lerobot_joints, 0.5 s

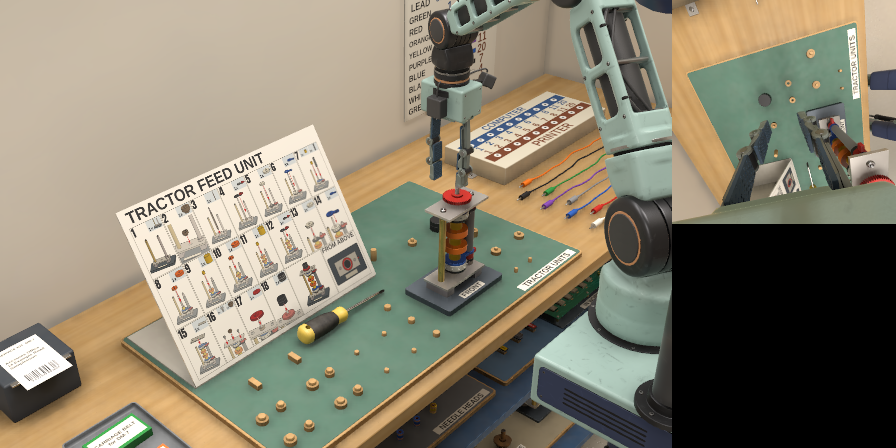R joints 28 33 9 90 -6 57 73, 526 -193 965, -1 1 -100, -100 0 1, 48. Torso joints 353. Base. Camera -379 981 1748, 62 -60 -52, -71 -70 -4
{"j1.pos": 28.2, "j2.pos": 33.5, "j3.pos": 9.5, "j4.pos": 90.4, "j5.pos": -5.8, "j6.pos": 57.3, "j7.pos": 72.9, "grip.pos": 35, "t1.pos": 352.8, "forward.pos": 0.0, "left.pos": 0.0, "turn_left.pos": 0.0}

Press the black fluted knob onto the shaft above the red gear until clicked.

{"j1.pos": 27.1, "j2.pos": 47.6, "j3.pos": 7.5, "j4.pos": 81.0, "j5.pos": -6.5, "j6.pos": 52.0, "j7.pos": 71.9, "grip.pos": 35, "t1.pos": 352.9, "forward.pos": 0.0, "left.pos": 0.0, "turn_left.pos": 0.0}
